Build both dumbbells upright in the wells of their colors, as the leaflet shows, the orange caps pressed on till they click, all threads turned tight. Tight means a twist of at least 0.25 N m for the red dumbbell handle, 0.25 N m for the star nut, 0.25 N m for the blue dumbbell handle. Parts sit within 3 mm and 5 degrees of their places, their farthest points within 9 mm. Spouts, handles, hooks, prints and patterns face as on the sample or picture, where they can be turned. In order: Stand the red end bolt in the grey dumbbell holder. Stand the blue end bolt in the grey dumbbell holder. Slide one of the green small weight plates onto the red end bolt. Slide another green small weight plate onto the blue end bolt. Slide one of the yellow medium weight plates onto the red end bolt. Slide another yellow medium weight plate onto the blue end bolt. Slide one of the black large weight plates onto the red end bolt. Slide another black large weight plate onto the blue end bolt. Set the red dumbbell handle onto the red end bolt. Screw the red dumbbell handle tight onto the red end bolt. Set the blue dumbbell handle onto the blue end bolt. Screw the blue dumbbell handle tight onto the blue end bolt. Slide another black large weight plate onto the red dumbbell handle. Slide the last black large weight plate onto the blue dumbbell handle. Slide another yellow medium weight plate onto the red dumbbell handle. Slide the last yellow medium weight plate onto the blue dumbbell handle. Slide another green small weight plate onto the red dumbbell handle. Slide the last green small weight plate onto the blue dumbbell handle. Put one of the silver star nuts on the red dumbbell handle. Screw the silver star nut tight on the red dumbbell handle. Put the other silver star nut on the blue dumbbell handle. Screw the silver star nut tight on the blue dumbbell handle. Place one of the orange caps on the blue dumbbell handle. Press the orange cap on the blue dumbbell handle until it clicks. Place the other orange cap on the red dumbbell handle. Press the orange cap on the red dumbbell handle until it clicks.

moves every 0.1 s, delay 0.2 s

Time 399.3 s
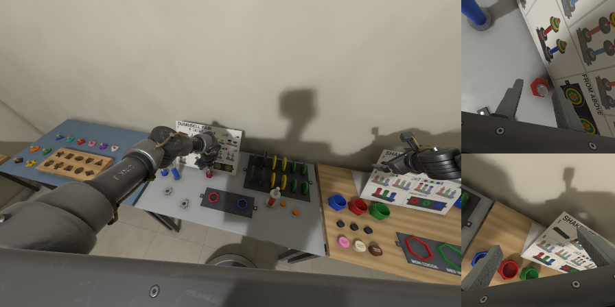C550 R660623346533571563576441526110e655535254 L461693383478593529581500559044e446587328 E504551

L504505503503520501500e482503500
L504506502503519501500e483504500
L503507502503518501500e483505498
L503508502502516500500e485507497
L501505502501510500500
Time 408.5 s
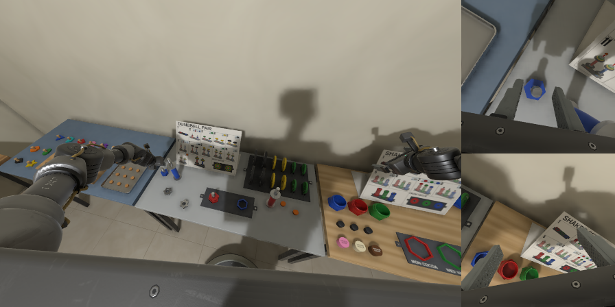C550 R660623346533571563576441526110e655535254 L389697389496591542600500509044e389590314 E504551

hold
hold
hold
hold
L501506499500501500500
L501513499
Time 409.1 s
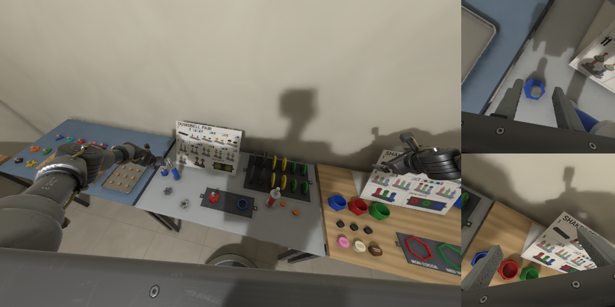C550 R660623346533571563576441526110e655535254 L390697389496591542600500509044e390590314 E504551

L501522499
L500525501
L500522500
L500514500
L499506499
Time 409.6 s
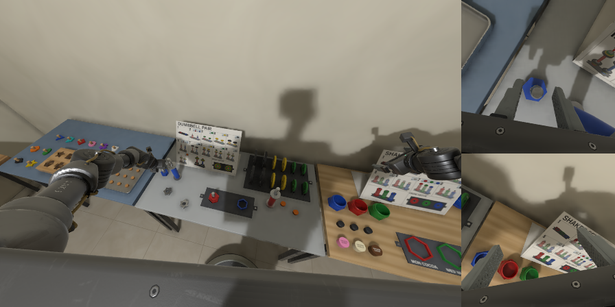C550 R660623346533571563576441526110e655535254 L390705388497591542600500508044e397598314 E504551

hold
hold
L500501500500500500460
L500500501500500500460
L501500500500500500460
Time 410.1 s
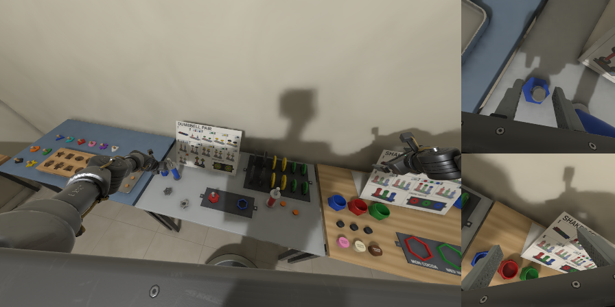C550 R660623346533571563576441526110e655535255 L390709388497591542600500509044e402603313 E504551

L500499500500500500466
hold
L500500500
hold
hold
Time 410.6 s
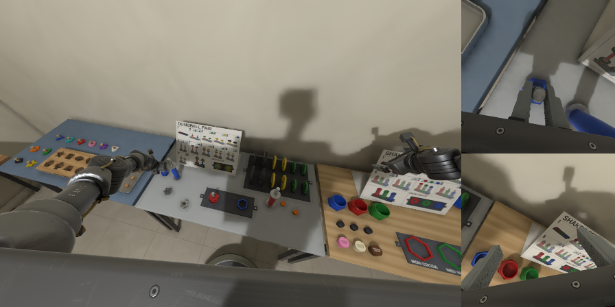C550 R660623346533571563576441526110e655535255 L390709388497591542600500508018e402603313 E504551

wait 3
L499500500
hold
hold
L499487500
L499472499
L497456495500503500500
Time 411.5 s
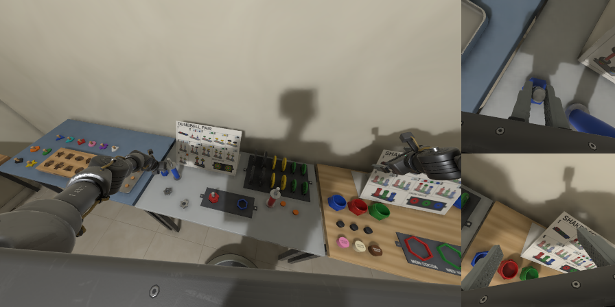C550 R660623346533571563576441526110e655535254 L390708388497591542600500508018e400601313 E504551

L497449485500507500500
L500444478500510500500
L506446473500511499500e452450483
L515451469500512499500e461456482
L523458467500512500500
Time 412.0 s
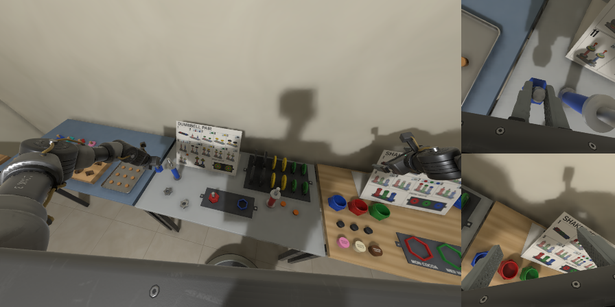C550 R660623346533571563576441526110e656535254 L390687382500591542600501499018e379582311 E504551

L533465466500512500500
L539473465500512500500
L546481465500512500500
L549488467500512500500
L553493469500512499500e508500508
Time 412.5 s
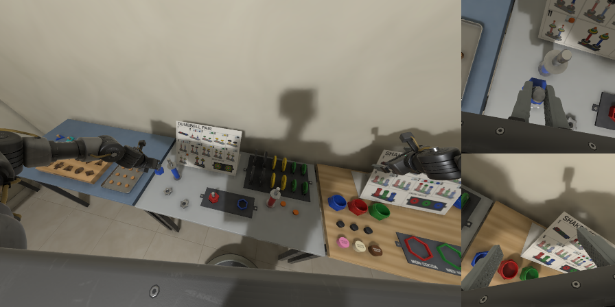C550 R660623346533571563576441526110e655535254 L406669364509591541597501477018e364565302 E504551

L553498472500512499500e512501513
L554501473499512499500
L555504475499513500500
L555507476500512500500
L556509479500512500500
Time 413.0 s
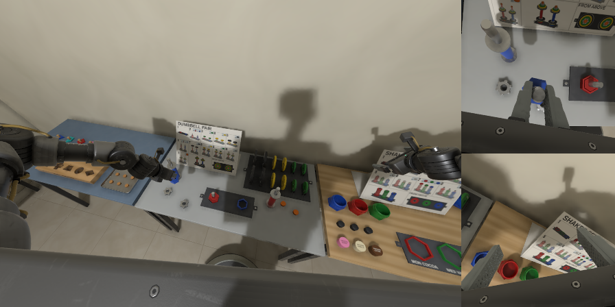C550 R660623346533571563576441526110e655535254 L430667351517591538591500459018e368565307 E504551

L556511480500512500500e536517523
L555512483500512500500e539516523
L555515483500512500500e542518521
L555516486500511499500e544519518
L555518487500508499500
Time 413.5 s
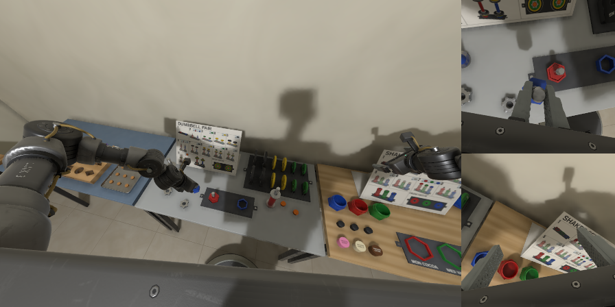C550 R660623346533571563576441526110e655535254 L460674341525591534580501440018e389575320 E504551

L554519489500505500500
L552522491
L552524492500501500500
L548527494
L545529495
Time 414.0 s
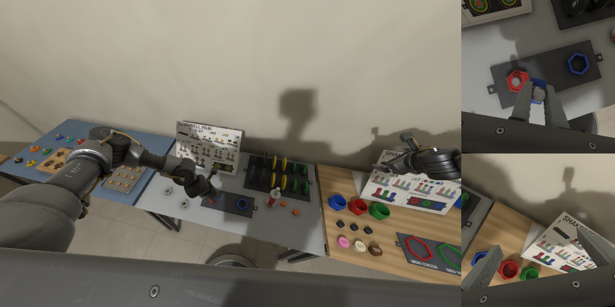C550 R660623346533571563576441526110e655535254 L487685336527591531574501433018e414588325 E504551

L533529496
L523525496
L510515498
L503504499
hold
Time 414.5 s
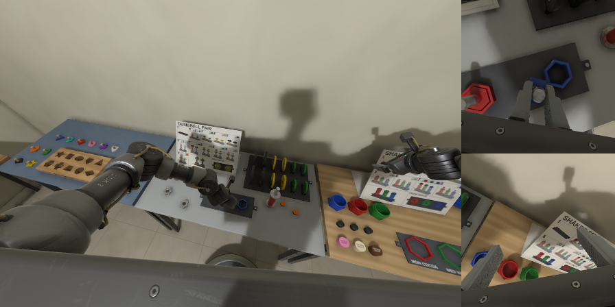C550 R660623346533571563576441526110e655535254 L503698334528591531574500433018e429598323 E504551

hold
hold
hold
L513499500500500499500e513500501
L525499501
L533500501
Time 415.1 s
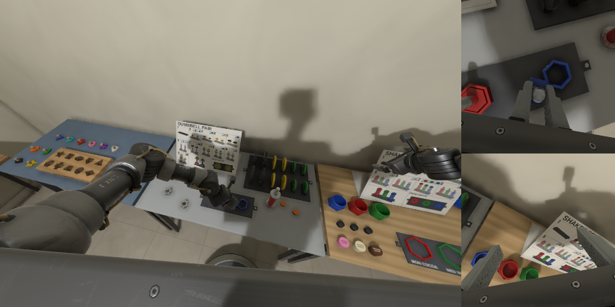C550 R660623346533571563576441526110e655535254 L503699334528591531574500433018e431599322 E504551

L529503501
L521505499
L510506499
L503507500
L500510500
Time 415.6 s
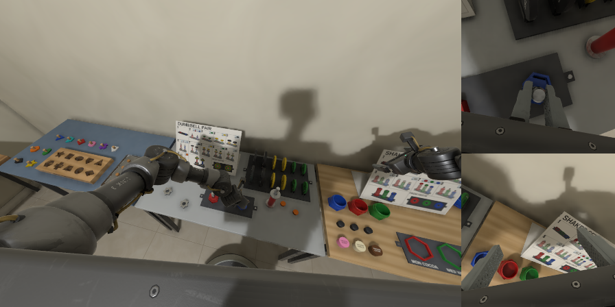C550 R660623346533571563576441526110e655535254 L515700334528591531574500433018e442601321 E504551

L500511500
L500512499
L500509500
L499507500500500500522
L499503500
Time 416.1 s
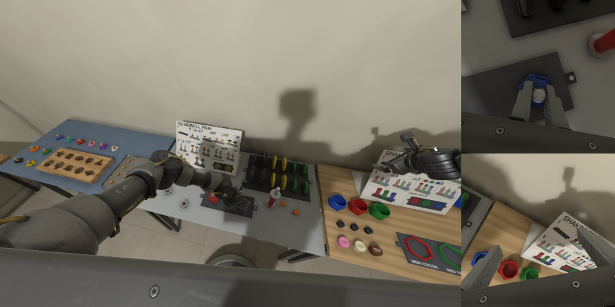C550 R660623346533571563576441526110e655535254 L517706334529591531574500433018e445605318 E504551

hold
hold
hold
hold
hold
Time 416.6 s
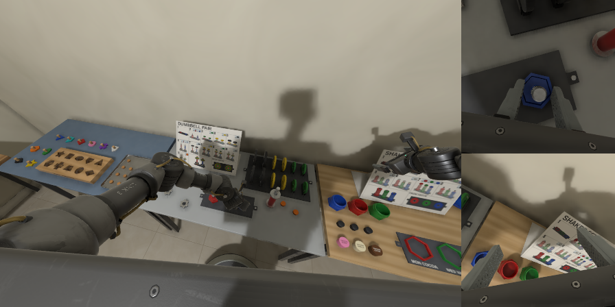C550 R660623346533571563576441526110e655535254 L517707334529591531574500433040e445605318 E504551

hold
hold
R501499499
R503499498499501500500
R506498496
R508497494499501499500
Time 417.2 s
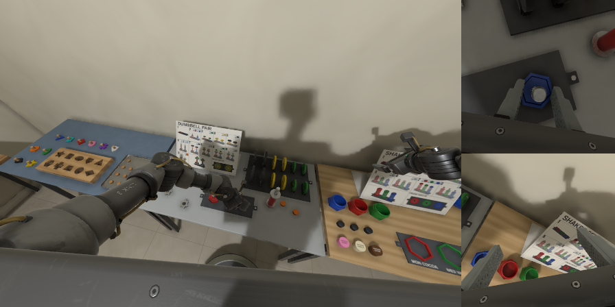C550 R660623346533571563576441526110e655535254 L517707334529591531574500433040e445605318 E504551

R510497491499501498500e502500491
R511496490499501498500e501496492
R513496488498502498500e501496492
R515497487498502498500e501496490
R517497485497503498500e501496488
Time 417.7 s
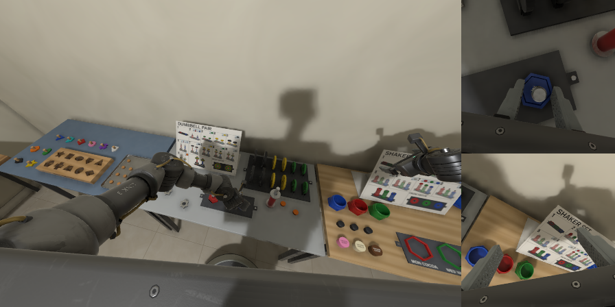C550 R665621341536571560575440526110e656534250 L517707334529591531574500433040e445605318 E504551

R517497483497503499500e502499486
R517498481497503499500e502499485 L500500500
R516500479497502499500
R516501478496502499500
R514502478496503500500e502503485
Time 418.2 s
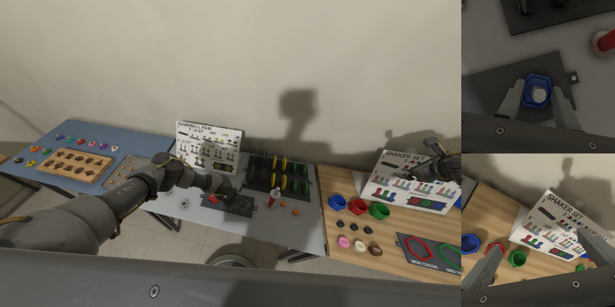C550 R673620334540573556575439526110e657534244 L517707334529591531574500433040e445605318 E504551

R513504478496503500500e502505484
R510507478496503501500e502507484
R509509478495502501500e502509485
R506510479495502502500e502510486
R504512480495501502500e502512487
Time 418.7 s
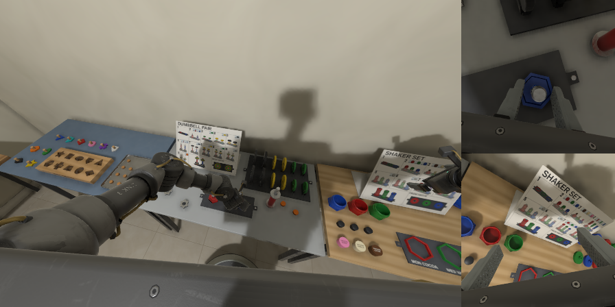C550 R680622323542577549577442526110e658535236 L517707334529591531574500433040e445605318 E504551

R501513481495500503500e502513489
R497515484496500503500e501512489
R495515486496499504500e501512491
R492516488495499504500e501514494
R491515491495498504500e501514496
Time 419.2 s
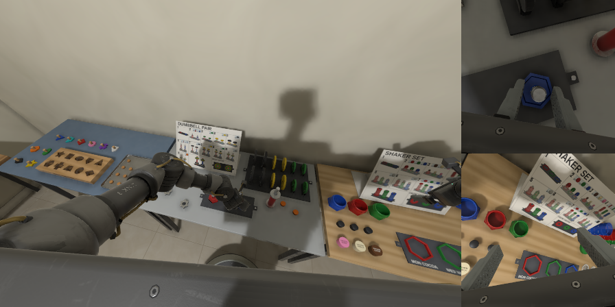C550 R680630313538583542580448531110e659541229 L517707334529591531574500433040e445605318 E504551

R489515493495497504500e502515500
R488514495495496504500e502514501
R487512497496496503500e502512502
R486512498496496503500e501511503
R486511500496496503500e501510504
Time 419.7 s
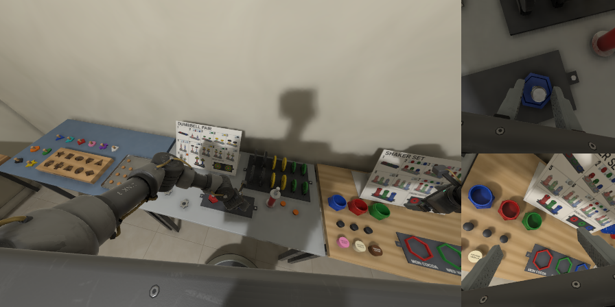C550 R675637310530588537581456539110e659548229 L517707334529591531574500433040e445605318 E504551

R486509501496495503500e500509506
R487506502496495502500
R487506502496495502500
R489504503496495502500
R490503504497495502500
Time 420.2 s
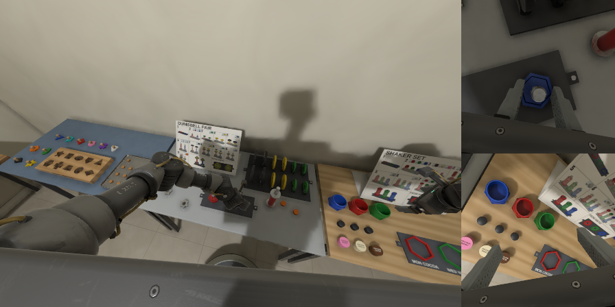C550 R669640310524591533579462548110e659551231 L517707334529591531574500433040e445605318 E504551

R491501503497495501500
R492501502497496500500e500502506
R493501503497496500500e500502506
R494500502498497500500e500502505
R495500502498497500500e500498505 Le500501501
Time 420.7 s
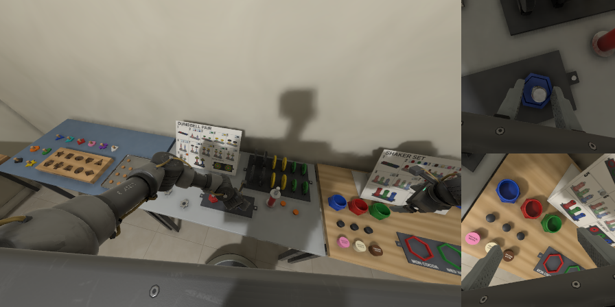C550 R664643312519594529575467557110e659555235 L517708335529591531574500433040e445605318 E504551

R496498502499497500500e500497504
R497498503499497500500e501497505
Re501498505
R498499501499499500500
hold
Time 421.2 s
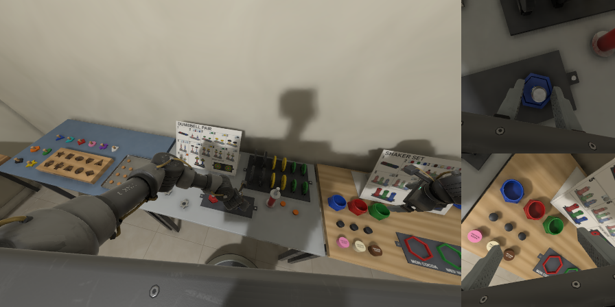C550 R662643312518594528573468560110e659555236 L517708335529591531574500433040e445605318 E504551

hold
hold
R499492493 L500487500
R499485487 L497474501500499499500
R498478482 L484465504500495498500
R498476479 L468465506501490496500
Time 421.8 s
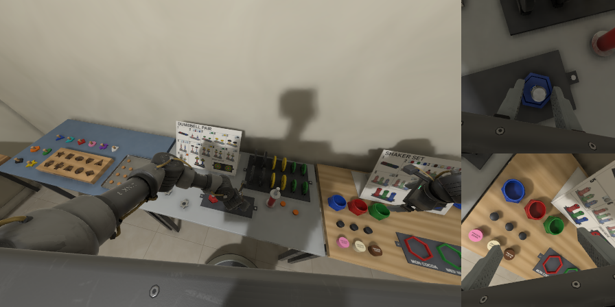C550 R662641311518594528573469561110e659553234 L517705334529591531574500433040e443603319 E504551

R497478479 L457466509502486495500
R498483482 L451469510502483494500
R499491489 L450472511502482493500
R500497496 L449473511502482493500
L448473511502481493500e446485493
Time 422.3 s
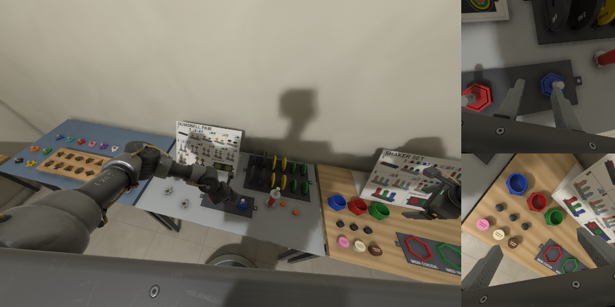C550 R661631302518594528573468561110e659551224 L499688338528587539586495450040e419596323 E504551

L448474511502481493500e448484490
L447474511502481493500e449484487
L446474511502482493500e449484483
L448475510503482493500e451484480
L448474511503482493500
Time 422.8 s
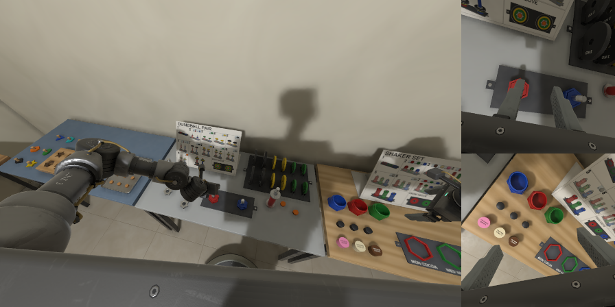C550 R661631301518594528573468561110e659551224 L476676343525583550596486476040e397589319 E504551

L448474511502482493500
L447475511502482494500
L448476510502482494500
L447475510502482493500
L447475510502482493500e467478472
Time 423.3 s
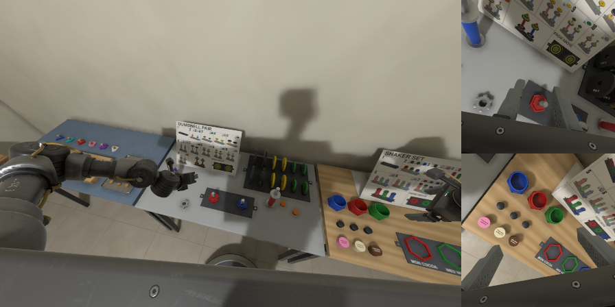C550 R661631301518594528573468561110e659551224 L450663348517578560596474506040e374581307 E504551

L447475510503482493500e471477472
L447475510503482494500
L446475510502481494500
L447475510502482493500
L446475510502482493500
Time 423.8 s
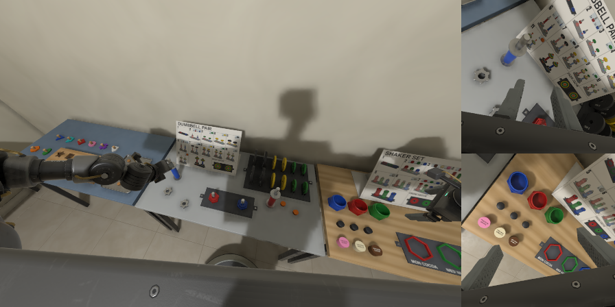C550 R661631301518594528573468561110e659551224 L423650353506574567586462534040e358570293 E504551

L447476509502482493500
L446476510502481494500
L446477509502482494500
L446476510502482494500
L446477509502482493500
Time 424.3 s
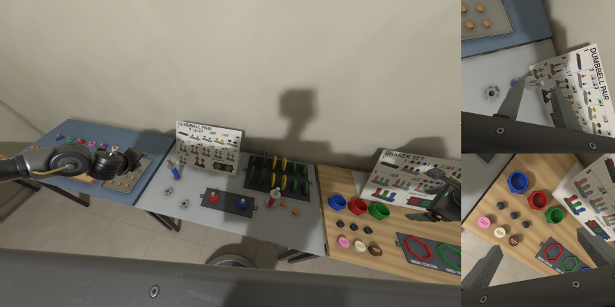C550 R661631301518594528573468561110e659551224 L396638358493572569566451557040e348561278 E504551

L446477509503481493500
L446478508502482494500
L449481509502484494500
L456487508501489496500
L466493506501494498500
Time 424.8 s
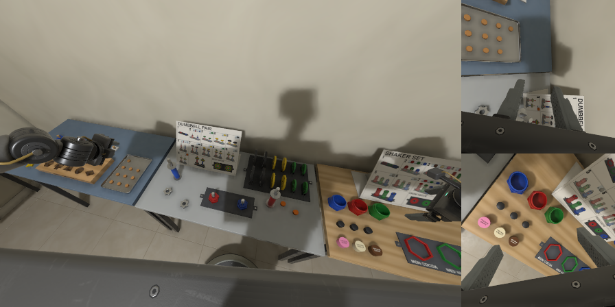C550 R661631301518594528573468561110e659551224 L369626362480571568540443572040e344556268 E504551

L481496504
hold
hold
hold
hold
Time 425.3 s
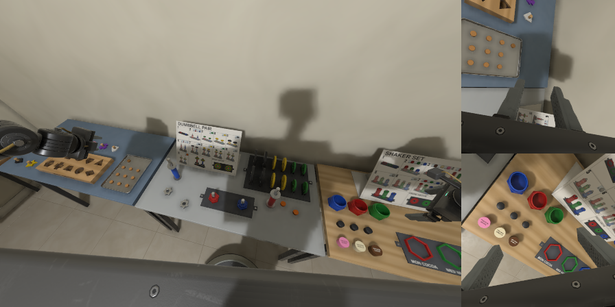C550 R661631301518594528573468561110e659551224 L355622365476571566529440575040e343555264 E504551

B500500501
B503500508
B507500521
L499501500 B513500537
R498500503499499500500 L498502501 B517501551
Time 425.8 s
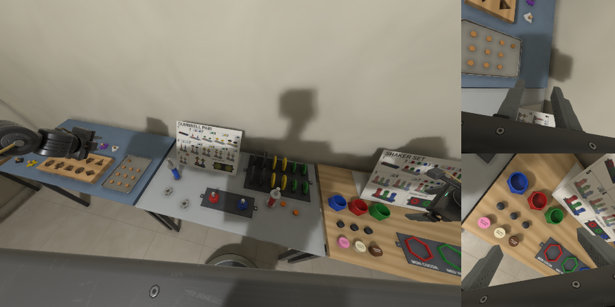C550 R661631301518594528573468561110e659551224 L355622365476571566530440574040e343555265 E504551

R498500504 L497502501 B521501562
B524502570
R499499501 B526502573
L499500499 B526502574
B524502570
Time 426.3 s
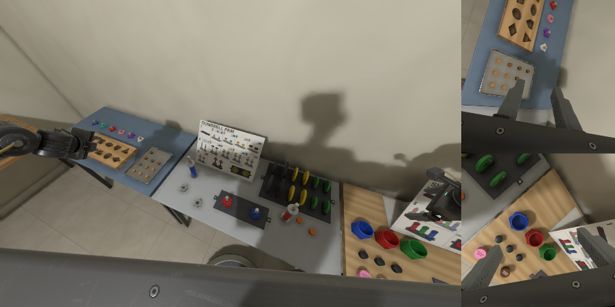C550 R661631302517595527572469562110e659551230 L354622364476571566530440575040e342555261 E504551

B521501563
B518501554
B514501541
R501500497 L501499499 B510501528
B504500512
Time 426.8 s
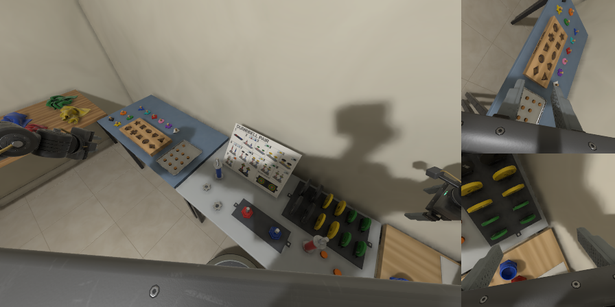C550 R661631302518595527572469562110e659551227 L354623364476571566530440575040e342555262 E504551

R502500496 L503499500
R501500497 L502498499
hold
hold
hold
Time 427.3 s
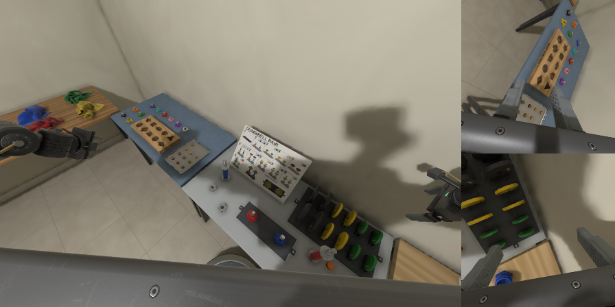C550 R661631301517595527572469561110e659551225 L354622365476571566530440574040e343555265 E504551

E498501
E482512
E456528
E435542
E432543
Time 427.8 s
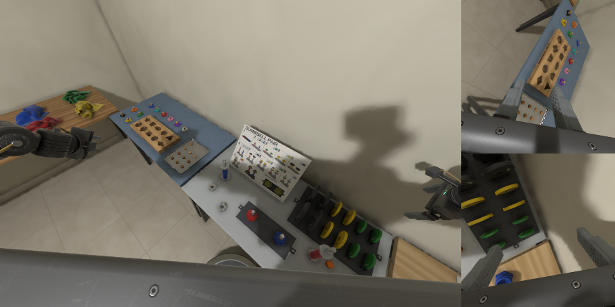C551 R660630304517595528571469563110e659551227 L353622363475571566528440575040e343555262 E503551

E451531
hold
hold
hold
hold
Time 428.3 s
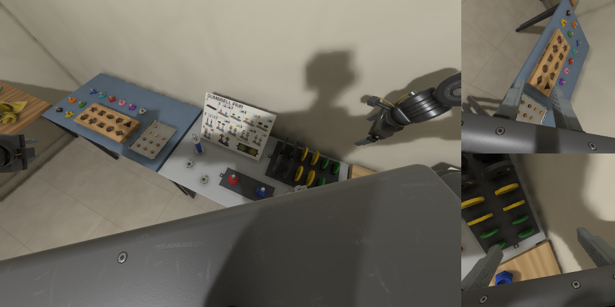C561 R634627348509595531551469580110e654547274 L322619319458571556506440580040e340552220 E487561

hold
hold
R503512498
R507526495499500500500
R512540492496500498500
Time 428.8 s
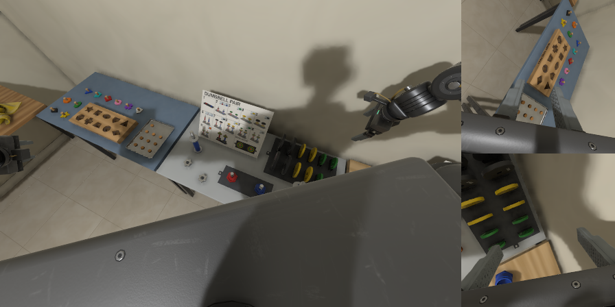C561 R633629350508595531550469581110e654547276 L321619317457571556505440580040e340551218 E486562

R515547490492499496476
R517553489489498494500
R517555490488498493500
R516555491487498493500
R516555492487498493500
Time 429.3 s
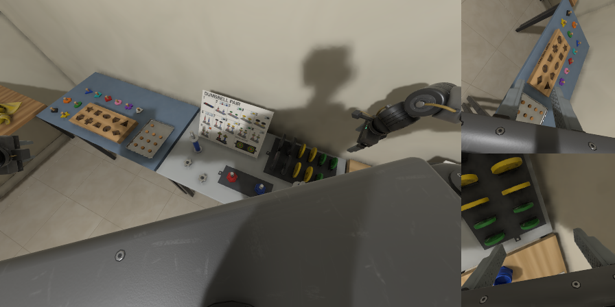C561 R640652345515597518547477585086e651552285 L321619317457571556506440580040e340551218 E486562

R515555494487498493500
R515555496487498493500e473532543
R513554500488498494500
R512550503489499494500
R509543503490499495500
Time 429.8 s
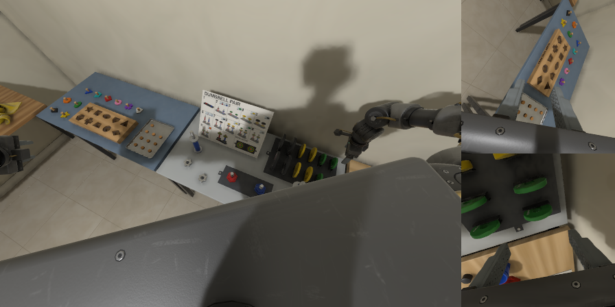C561 R647678343525597498542491590086e642563302 L321619317457571556506440580040e340551218 E486562

R506532504492499496500
R503518503
R501507501
hold
hold
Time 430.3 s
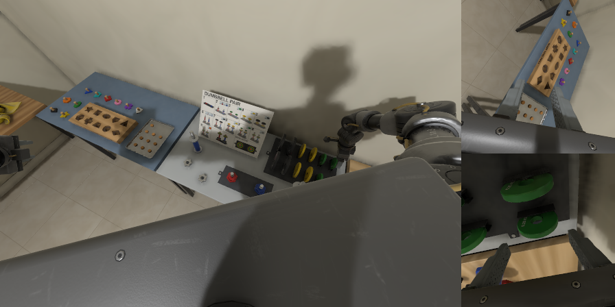C561 R651695344531594486541500591086e626580316 L321619317457571556505440580040e340551218 E486562

hold
R500506502500499499500
R499514503
R499526502
R500532501
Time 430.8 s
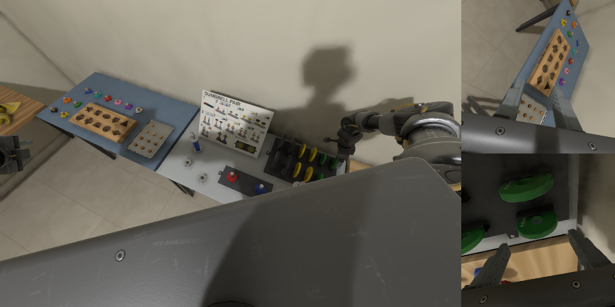C561 R651696345532594487540500592086e626581316 L321619317457571556506440580040e340551218 E486562

R500528500
R500518500
R500507500
hold
hold
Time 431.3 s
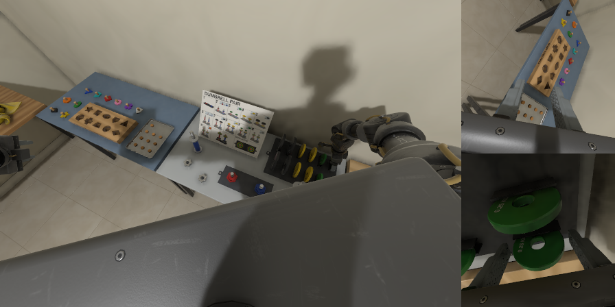C561 R651708345532594486540500592086e616593318 L321619317457571556506440580040e340551218 E486562

R500500500500500500460
R500500500499500500460
R500500500499500500460
R500500500500500500460
R500500500500500500490
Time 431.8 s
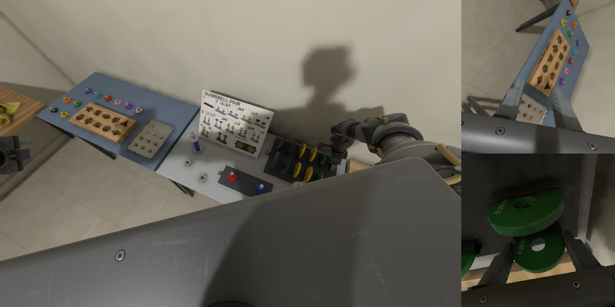C561 R650708345532594486540500592070e615594318 L321619317457571556506440580040e340551218 E486562

R500500500500500500490
R500500500500500500490
hold
hold
hold
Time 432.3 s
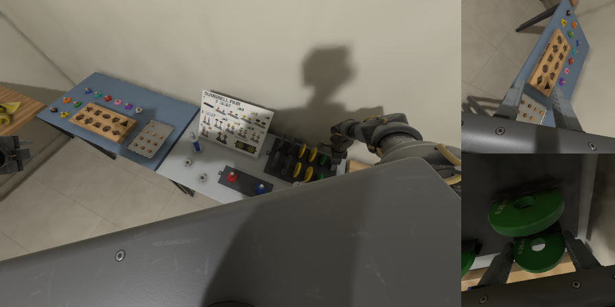C561 R650708345532594486540500592070e615594318 L321619317457571556506440580040e340551218 E486562

hold
R500487500
R500472500
R498457500501501501500
R493450498501501503500
R478452495503503508500
R463459493506505512500
